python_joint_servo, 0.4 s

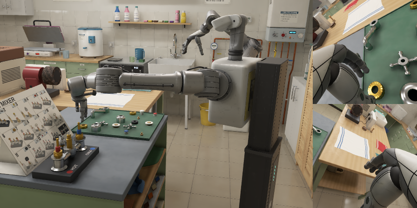R joints 27 98 16 111 -84 93 -150, 446 -401 1237, 0 0 -100, 100 0 0, 104, tips 9 -10 133, 25 112 135, 7 113 135, -11 113 131. L joints 80 56 -83 79 106 -41 -17, 776 238 927, 0 0 -100, -64 77 0, 49, tips 13 -18 134, 26 -83 135, 7 -83 136, -11 -43 71. Torso joints 695. Base. Camera -352 1360 1464, 49 -82 -28, -85 -52 2
right.servo_j([0.466, 1.712, 0.282, 1.936, -1.463, 1.619, -2.617])
right.gripper.move(0.104)
right.move_thumb(0.009, -0.010, 0.133)
right.move_index(0.025, 0.112, 0.135)
right.move_middle(0.007, 0.113, 0.135)
right.move_ring(-0.011, 0.113, 0.131)
left.servo_j([1.390, 0.982, -1.457, 1.386, 1.851, -0.720, -0.304])
left.gripper.move(0.049)
left.move_thumb(0.013, -0.018, 0.134)
left.move_index(0.026, -0.083, 0.135)
left.move_middle(0.007, -0.083, 0.136)
left.move_ring(-0.011, -0.043, 0.071)
torso.move(0.695)
base.move(0.000, 0.000, 0.000)

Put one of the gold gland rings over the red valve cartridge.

right.servo_j([0.464, 1.711, 0.285, 1.937, -1.464, 1.621, -2.617])
left.servo_j([1.334, 0.953, -1.455, 1.360, 1.823, -0.680, -0.323])
left.gripper.move(0.048)
left.move_index(0.025, -0.083, 0.135)
